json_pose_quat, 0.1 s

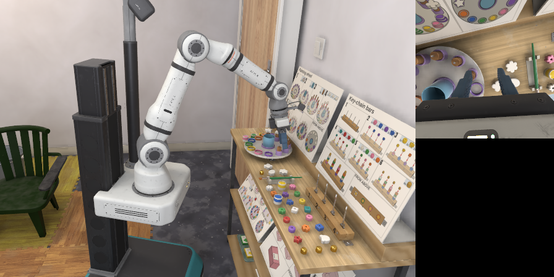R 567 221 98, 23 -1 -97, 17 -98 5, 47. Base. Camera 473 -1038 655, -16 90 -41, 98 18 2
{"arm": {"position": [0.567, 0.221, 0.098], "rotation": [0.013, 0.990, 0.088, 0.113], "gripper": 0.047}, "base": [0.000, 0.000, 0.000]}

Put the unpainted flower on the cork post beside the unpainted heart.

{"arm": {"position": [0.572, 0.167, 0.066], "rotation": [0.019, 0.989, -0.045, 0.141]}}
